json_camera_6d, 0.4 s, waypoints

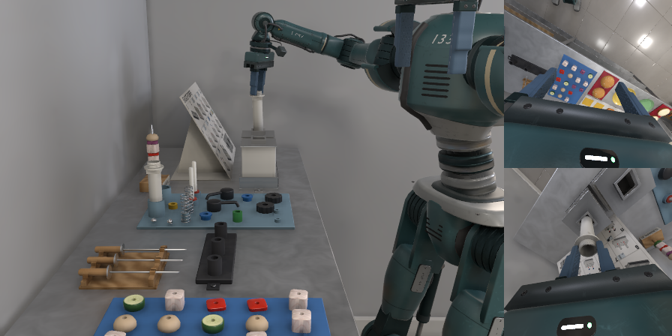R 16 -246 1600, -8 95 32, -50 24 -83, 31. L 234 -142 671, 0 96 27, 28 26 -92, 110. Base. Camera 1341, 0 -96 -27
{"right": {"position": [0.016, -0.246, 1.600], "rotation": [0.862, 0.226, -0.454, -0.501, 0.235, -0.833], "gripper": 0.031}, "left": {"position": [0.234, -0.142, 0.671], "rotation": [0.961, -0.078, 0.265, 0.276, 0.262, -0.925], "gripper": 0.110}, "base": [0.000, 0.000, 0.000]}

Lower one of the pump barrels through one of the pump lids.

{"right": {"position": [0.021, -0.194, 1.610], "rotation": [0.860, 0.252, -0.444, -0.501, 0.246, -0.830], "gripper": 0.026}, "left": {"position": [0.234, -0.142, 0.671], "rotation": [0.961, -0.078, 0.265, 0.276, 0.262, -0.925], "gripper": 0.110}, "base": [0.000, 0.000, 0.000]}
